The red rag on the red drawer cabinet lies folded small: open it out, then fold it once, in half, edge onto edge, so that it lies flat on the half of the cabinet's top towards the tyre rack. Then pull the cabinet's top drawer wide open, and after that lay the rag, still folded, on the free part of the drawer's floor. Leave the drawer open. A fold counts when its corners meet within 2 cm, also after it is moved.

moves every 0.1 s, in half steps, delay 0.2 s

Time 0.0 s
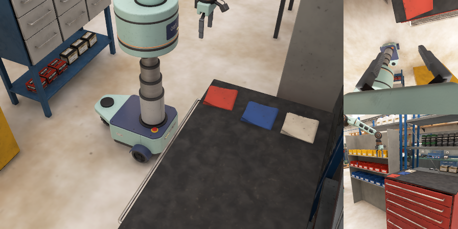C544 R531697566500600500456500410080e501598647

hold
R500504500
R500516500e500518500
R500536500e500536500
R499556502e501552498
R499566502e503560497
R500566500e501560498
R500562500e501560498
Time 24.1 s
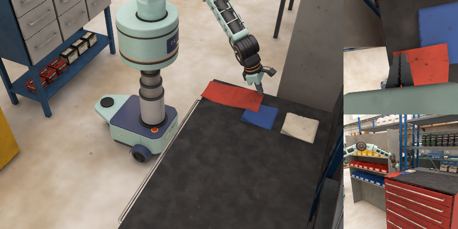C544 R590752531538591485460501408002e522664616

R475406430484508492500
R468412414478510489500
R462432396473512486500
R455454385469514485500
R450482381466514482500
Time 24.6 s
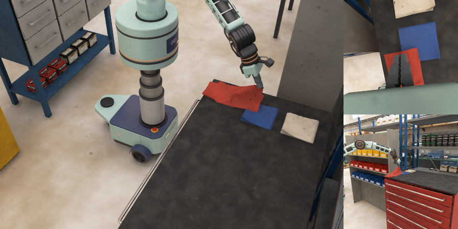C544 R585736519541587474456495410002e518660616

R446504377466514482500
R451530390472512484500
R457552405479510488500
R466568422485508493500
R471578437
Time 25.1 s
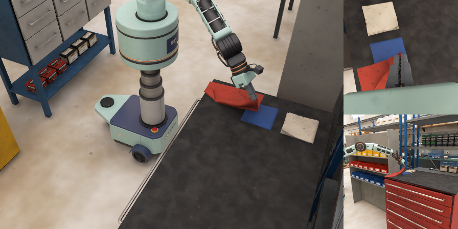C544 R576734497547575454447482417002e511665610

R476580447494502498500
R479578457
R484572469
R491560482
R495542491
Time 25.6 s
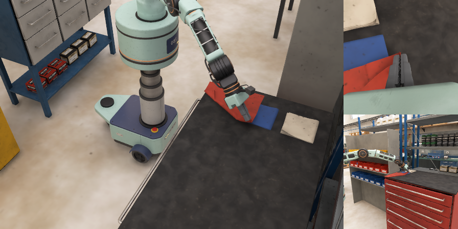C544 R571749486548572449445479419002e508683602

hold
hold
hold
hold
R499496502500502500510
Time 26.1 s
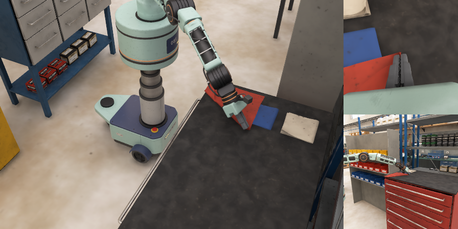C544 R570756484548571449445479419002e507692600

R495492503500502500512
R495490503
R492488504500500500500
R484474510
R477460525500502500500e491412514
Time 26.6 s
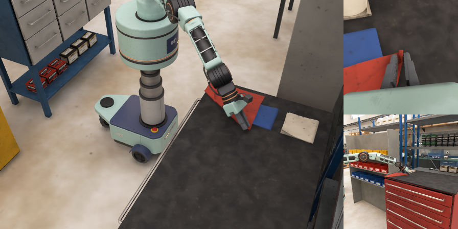C544 R570755484547572449444479420014e507690601

R478454552507512501500
R481460586516524503506
R489470618526536503500
R490480637532546505503
R490484650535554505500
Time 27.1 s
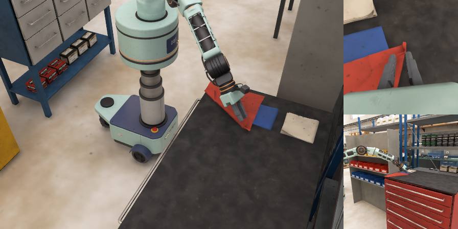C544 R567748492544574449439482423020e507674604

R492484654537558505504
R492484651537558505500
R491484643535554505500
R493488621529546506500
R495490594523536503500
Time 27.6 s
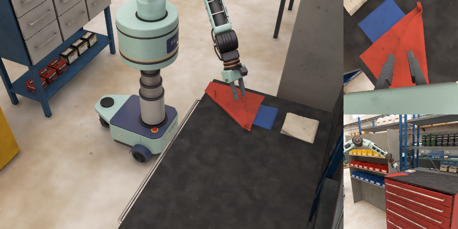C544 R566745520526586455417496445027e521651624

R497494560516524503500
R499496530509512502500
hold
hold
hold
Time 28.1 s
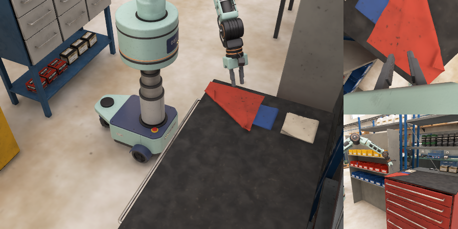C544 R565744535516591462407500462027e529644637

R500500500
hold
hold
R500500497
hold
hold
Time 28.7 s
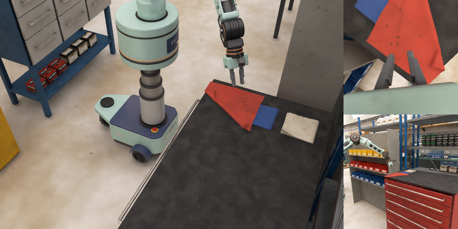C544 R565744535515591462407500462027e530644637

R497498500
hold
hold
hold
R511514496500502500500
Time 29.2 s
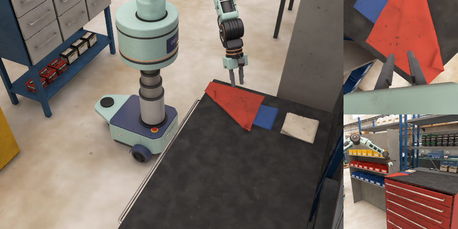C544 R565744535515591462407500462027e529645637

R519530492501506498500
R523544488501508498500
R523550488501510498500
R518544491
R512538495
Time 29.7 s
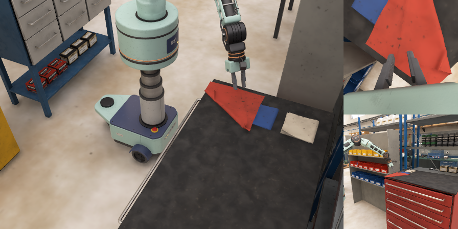C544 R568750533515592462406501465027e532650635

R507532498
R501528498500500500496
R497522500
R494516498500500500491
R493508496
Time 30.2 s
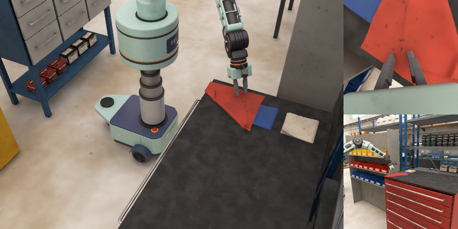C544 R569756533514592462406501467027e534654633

R491508495500500500487
R492504494500500500492
R491504495500500500493
R489504494
R488504493
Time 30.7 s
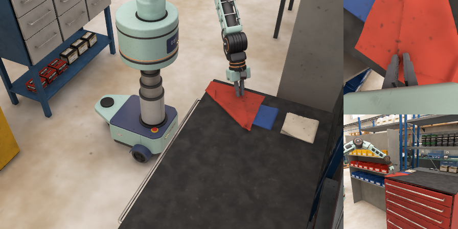C544 R568758532514592462406501467003e534655632

hold
hold
hold
R500502500500500500495
hold
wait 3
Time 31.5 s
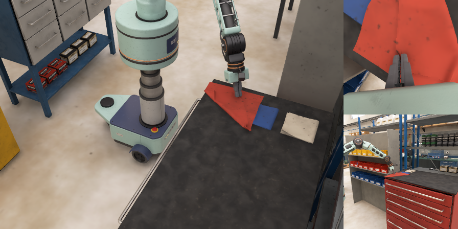C544 R567758531514591462406501467003e533655631

hold
R499500502
R497490500e503498505
R496480499
R494472498
R495468496
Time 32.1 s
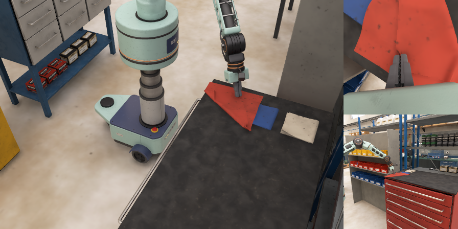C544 R566758531514592462406501467002e533655631

hold
R498486499
hold
hold
hold
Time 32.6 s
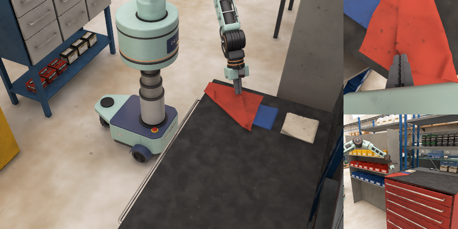C544 R566754530514592462406501467002e533653632

hold
hold
hold
R496498499
hold
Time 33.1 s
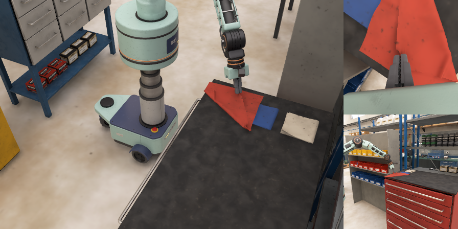C544 R566753530514592462406501467002e533653632

hold
hold
hold
R494476498501496496500
R486452491502492494500
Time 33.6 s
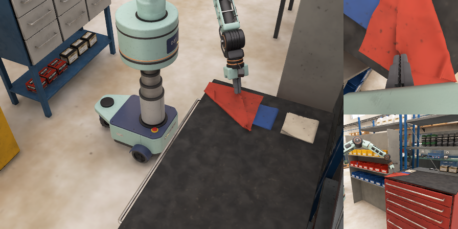C544 R565753530514592462406501467002e532653632

R473424483503488490500
R462410474504482485500
R453412469507474479500
R444420464509466474500
R440434463511462470500
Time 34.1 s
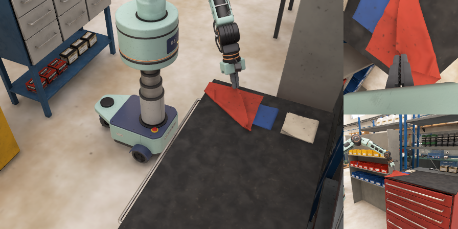C544 R562743528521591465408506461002e526647631

R438446462510460469500
R437462461511460468500
R437474461510458466500
R434488461511458468500
R434498461510458466500
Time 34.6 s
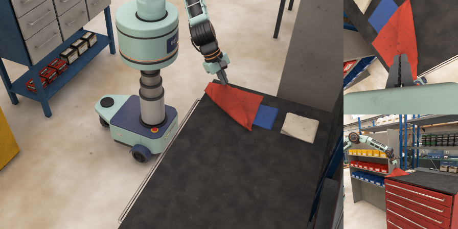C544 R550732521545587479423525441002e504644620

R436510465511460468500
R437522466510462469500
R439538468508468475500
R437552469505478481500
R445570470503486487500
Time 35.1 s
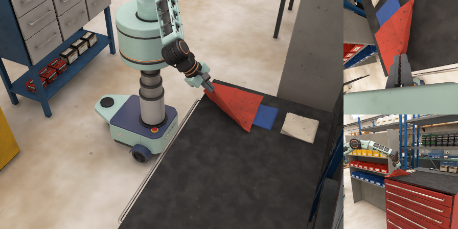C544 R538733513565576500448544426002e486659605

R452580471
R458580476501494496500
R465578479
R477570487
R484560492
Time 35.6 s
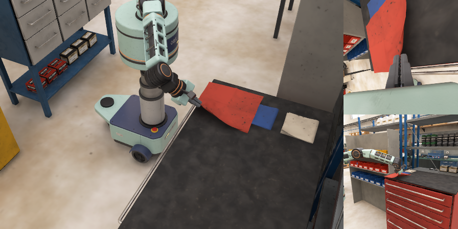C544 R528746508570571507459548423002e478681596

R488540495
hold
R496508499
hold
hold
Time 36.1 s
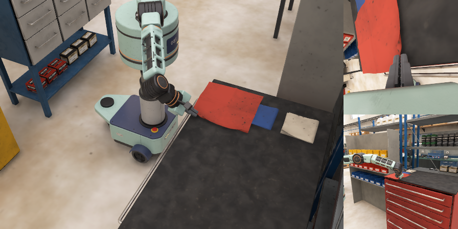C544 R525755506570571508459549423002e476692593

R500500500
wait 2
R497496500500498500510
R496492499500498500512
R493490499
R491488498
R483480496
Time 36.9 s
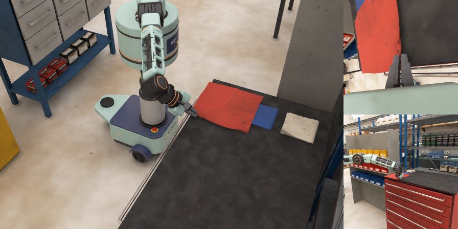C544 R525755506570571508460548422007e476693593

R478464498
R501458511495500503500
R535462526490498510504
R577474542484498516500e559360536
R603482554483496520506e580370545
